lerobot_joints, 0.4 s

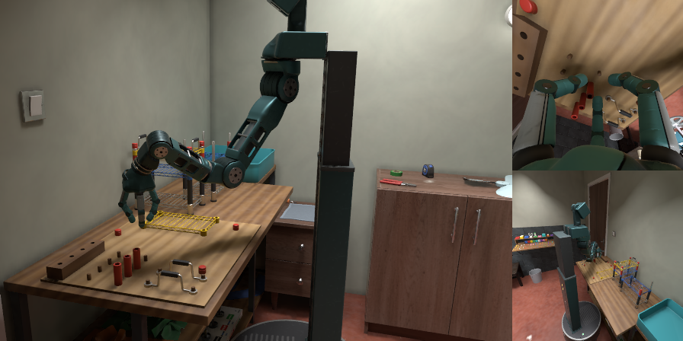R joints -45 33 91 -31 -96 -140, 469 304 133, -1 -2 -100, -99 12 1, 38, tips 0 -27 152, 24 14 152, -24 14 152. Torso joints 661. Base. Camera 17 1510 603, 9 -97 -24, -100 -9 2
{"j1.pos": -44.7, "j2.pos": 32.8, "j3.pos": 90.9, "j4.pos": -30.9, "j5.pos": -96.3, "j6.pos": -139.7, "grip.pos": 26, "thumb_x.pos": 0.0, "thumb_y.pos": -27.2, "thumb_z.pos": 152.3, "index_x.pos": 23.9, "index_y.pos": 13.8, "index_z.pos": 152.1, "middle_x.pos": -24.0, "middle_y.pos": 13.9, "middle_z.pos": 152.2, "t1.pos": 661.4, "forward.pos": 0.0, "left.pos": 0.0, "turn_left.pos": 0.0}

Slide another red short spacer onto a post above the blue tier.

{"j1.pos": -50.3, "j2.pos": 36.0, "j3.pos": 77.9, "j4.pos": -29.5, "j5.pos": -85.8, "j6.pos": -135.5, "grip.pos": 26, "thumb_x.pos": 0.0, "thumb_y.pos": -27.3, "thumb_z.pos": 152.3, "index_x.pos": 24.4, "index_y.pos": 13.9, "index_z.pos": 152.0, "middle_x.pos": -24.2, "middle_y.pos": 13.9, "middle_z.pos": 152.2, "t1.pos": 661.4, "forward.pos": 0.0, "left.pos": 0.0, "turn_left.pos": 0.0}
